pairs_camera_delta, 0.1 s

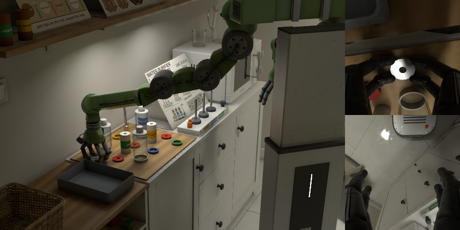R 478 -71 2233, 1 93 38, -96 11 -25, 126, tips 18 -74 147, 18 74 147, -18 74 147, -18 -74 147. L -319 190 2039, 1 93 38, -78 -23 58, 27, tips 19 22 131, 18 -21 131, -18 -20 131, -18 21 131. Base. Camera 1749, -1 -93 -38

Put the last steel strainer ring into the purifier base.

R: position x=+0 y=+0 z=+0 | L: position x=+0 y=-1 z=-1 grip=-15 thumb thumb_x=+0 thumb_y=-2 thumb_z=-1 index index_x=+0 index_y=+5 index_z=-3 middle middle_x=+0 middle_y=+5 middle_z=-3 ring ring_x=+0 ring_y=-6 ring_z=-3 | base forward=+0 left=+0 turn_left=+0.0
